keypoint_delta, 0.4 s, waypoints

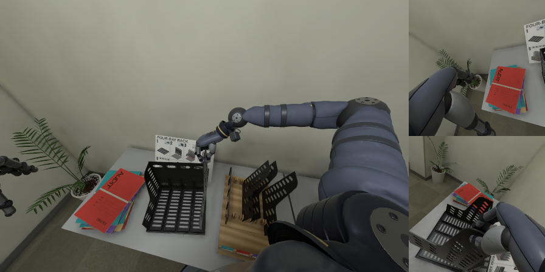R 0 463 348, -8 96 -25, -99 -6 10, 0, tips 15 41 123, 23 53 125, 6 52 124, -10 43 56, -22 41 51. L -461 329 160, 0 100 0, 44 0 -90, 96, tips 15 12 123, 21 -106 124, 4 -106 125, -12 -107 122, -28 -104 102. Base. Head -26 43. Camera 1656, 0 68 73, 100 0 0

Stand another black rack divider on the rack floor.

R404496492502500500493499501t502532482i497483492m498483490r501499500l500500500 L501501500 B500500500
